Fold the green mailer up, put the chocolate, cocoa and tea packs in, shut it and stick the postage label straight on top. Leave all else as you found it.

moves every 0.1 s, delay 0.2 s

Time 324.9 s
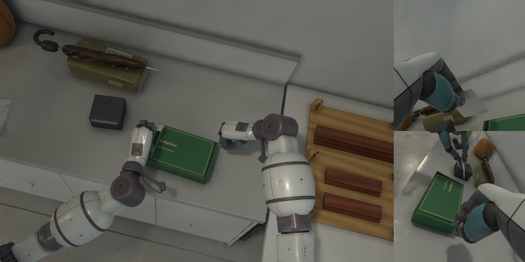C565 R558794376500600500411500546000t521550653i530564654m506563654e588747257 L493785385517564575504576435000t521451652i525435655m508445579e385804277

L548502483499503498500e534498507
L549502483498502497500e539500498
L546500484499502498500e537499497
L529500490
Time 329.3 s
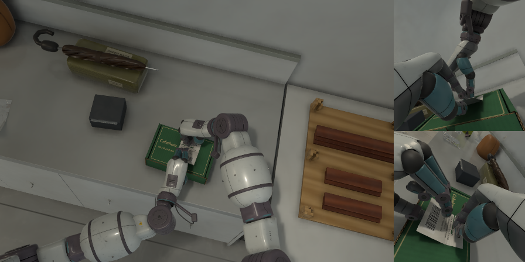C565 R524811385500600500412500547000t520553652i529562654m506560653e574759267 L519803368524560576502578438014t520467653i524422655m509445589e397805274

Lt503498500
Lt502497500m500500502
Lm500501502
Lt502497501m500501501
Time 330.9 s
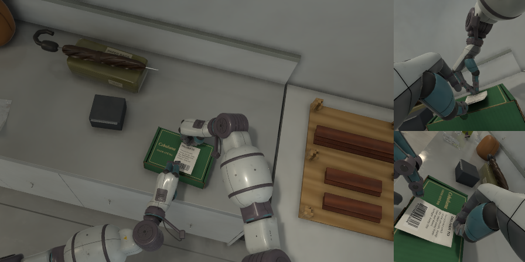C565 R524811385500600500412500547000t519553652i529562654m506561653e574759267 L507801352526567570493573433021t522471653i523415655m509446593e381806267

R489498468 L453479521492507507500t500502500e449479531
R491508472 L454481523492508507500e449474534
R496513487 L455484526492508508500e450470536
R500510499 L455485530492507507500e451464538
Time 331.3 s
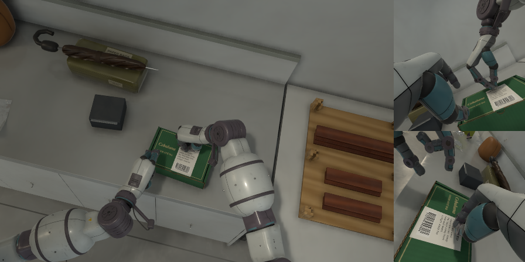C565 R521810375500600501412500547000t519553652i529562654m506561653e578760259 L487792360526577559478564426031t521477653i522407655m509446593e359798279

R500505502t505524489i499483492m500494497 L456487533491507507500
R500499501t506531485i499479489m500492495 L456488532491508507500
R500494498 L460487529492507507500
R495493484e509496489 L475491518495504504500e472469519
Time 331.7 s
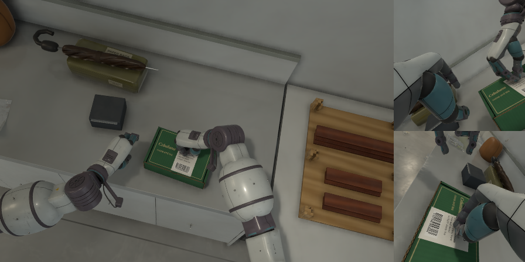C565 R521811375500600500412500547000t518553652i527563654m505560653e578760259 L468786371524585546464552423030t521477653i522407655m509446593e337782293

R490497471m502493496 L491496506
R493507475
R498513490 L501500499
R500510500
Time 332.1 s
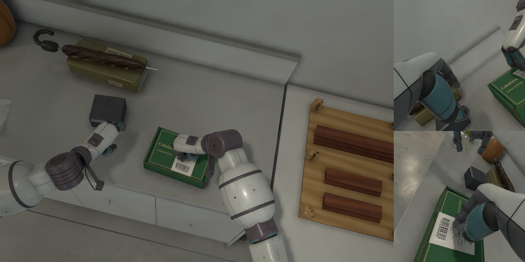C565 R518810367500600501412500547000t519554651i530562654m506561653e582760252 L461784375522588542459547422030t521477653i522407655m509446593e330774298

R500502502t506529486i498479490
R504484498t504515493i499492496m500502499
R510465495t501487501i500513501m499519503
R523459489t501470502i502530503m499535505
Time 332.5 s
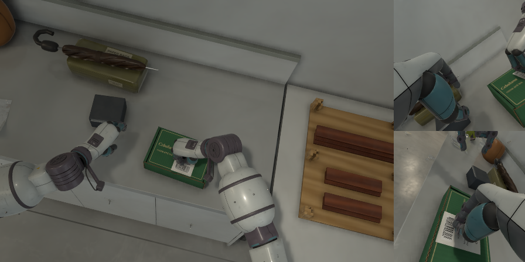C565 R519810366500600500412500547000t520554651i531563654m506562653e582760252 L461785376522588541459547422030t521477653i522407655m509446593e330774298

R535469483t501468502i502528502m499527502
R543481479i500520500m500515499
R546486479
R547490479
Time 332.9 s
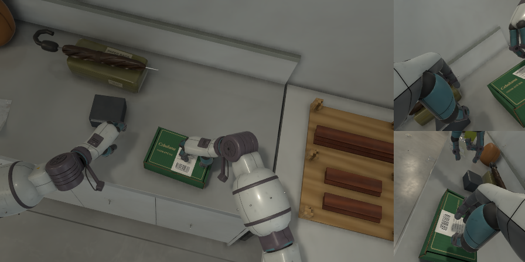C565 R532795360500600501412500547047t521524653i532592656m505592655e590752245 L461784375522588542459547422030t521477653i522407655m509446593e330774298

R547489479
R547489478i499500500
R544490479i499499500e515481477
R527494487t501501501m501500500
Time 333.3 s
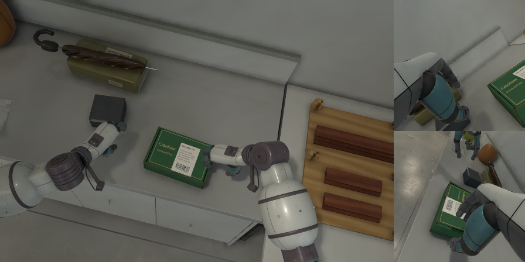C565 R553790352500600501412499547052t521521653i531594655m505594655e598746233 L461784376522588542459547422030t521477653i522407655m509446593e330774298

R509498496
Rt501501500
hold
hold
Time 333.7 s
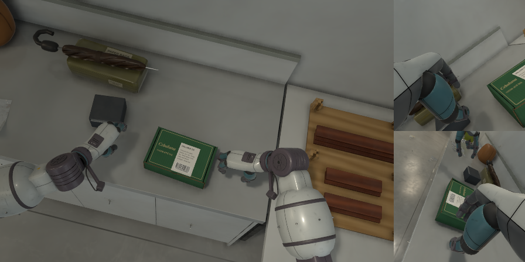C565 R560789349500600501412499547051t521522653i530594655m506594655e601742229 L461784375522588542459547422030t521477653i522407655m509446593e330774298

hold
R501501500
L500500499
R500501500
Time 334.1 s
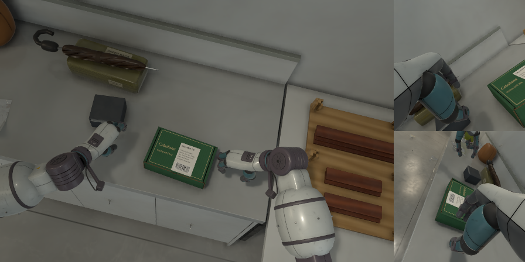C565 R560789349500600500412500547051t521523653i530594655m506594655e601742230 L461784375522588542459547422030t521477653i522407655m509446593e330774298

hold
hold
R488503510t500501500i500496499m500497499
R477505520t500504500i500493499m500494499
R471507525i500494500m500495500
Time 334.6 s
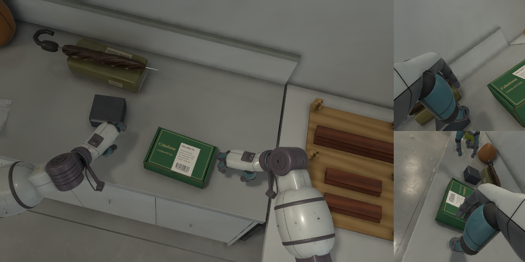C565 R558789350500600500412500547050t521523653i530593655m506593655e600743231 L462784375522588542459547422030t521477653i522407655m509446593e330774298

R472506525t500504500i500496500m500496500
R472506524500501500500t500504500i500496500m500496500
R472506523i500495500m500495500
R472505523t500504500m500495500
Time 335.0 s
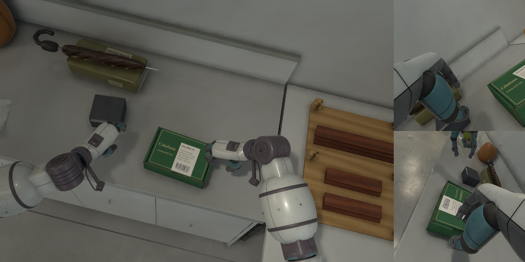C565 R546792360500600500412500547039t522527653i530586654m506587654e594748243 L461784375522588542459547422030t521477653i522407655m509446593e330774298

R472506524501501499500t500504500i500495500m500496500
R472507524t500504500i500495500m500495500 L500501500
R473508524t500504500i500495500m500495500
R475512522501501500500t500504500i500495500m500495500
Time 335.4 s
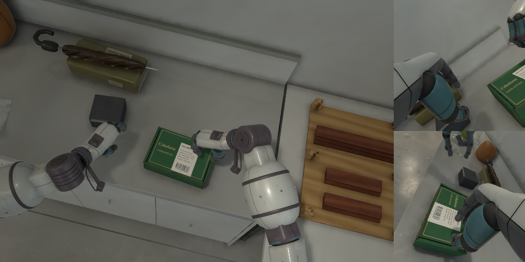C565 R534795370500600500413500549028t522532653i530580655m506581654e587752253 L461784375522588542459547422030t521477653i522407655m509446593e330774297

R478520518t499504500i500495500m500495500
R485528512t499504500i500495500m500495500e488510509
R492532506t500504500i500495500m500495500e491509503
R498526502t500504500i500495500m500495500
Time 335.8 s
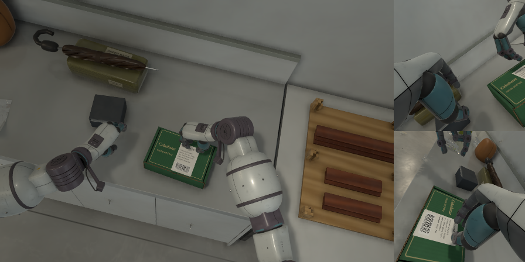C565 R524803378500600500413500549018t521536653i530574655m506575654e580756261 L461784375522588542459547422030t521477653i522407655m509446593e330774297

R500516500500501500500t500505500i500494500m500495500
R500511500t500505500i500494500m500495500
R500510500t500505500i500495500m500495500
R500507500t500505500m500496500
